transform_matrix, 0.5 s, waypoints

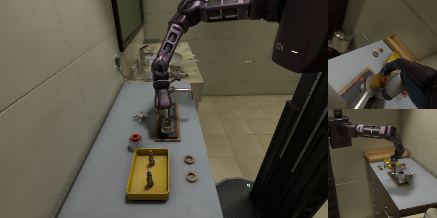R 457 -94 910, 0 0 -100, -4 100 0, 33, tips 12 16 104, 20 62 105, 5 61 105, -9 35 47, -19 35 42. Base. Camera 503 477 1321, -5 -84 -54, -100 8 -3
matrix: -0.999 -0.043 -0.003 0.457 -0.043 0.999 -0.001 -0.094 0.003 -0.001 -1.000 0.910; gripper: 0.033; thumb: 0.012 0.016 0.104; index: 0.020 0.062 0.105; middle: 0.005 0.061 0.105; ring: -0.009 0.035 0.047; little: -0.019 0.035 0.042
base: 0.000 0.000 0.000

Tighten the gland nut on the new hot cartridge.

matrix: -0.790 -0.613 0.004 0.456 -0.613 0.790 -0.004 -0.094 -0.001 -0.006 -1.000 0.911; gripper: 0.048; thumb: 0.012 0.009 0.105; index: 0.020 0.070 0.105; middle: 0.005 0.070 0.105; ring: -0.009 0.034 0.051; little: -0.019 0.035 0.045
